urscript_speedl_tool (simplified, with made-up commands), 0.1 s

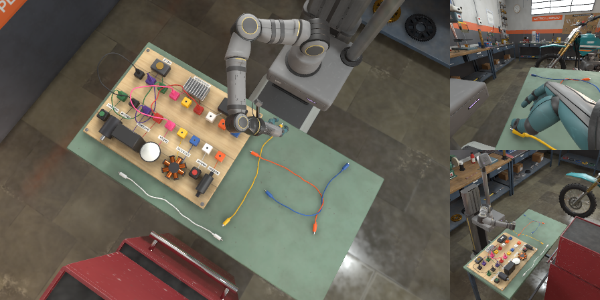R 216 1098 372, 45 71 54, 77 0 -64, 16, tips 13 19 104, 13 59 105, 5 37 62. Base. Camera 1159, 0 97 24, 100 0 0

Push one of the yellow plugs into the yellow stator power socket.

speedl(in_tool([-0.079, 0.003, 0.080, 0.00, 0.00, 0.00]), a=5)
rq_move(203)
set_thumb([0.000, 0.000, 0.000])
set_index([0.000, 0.000, 0.000])
set_middle([0.000, 0.000, 0.000])
set_base([0.000, 0.000, 0.00])
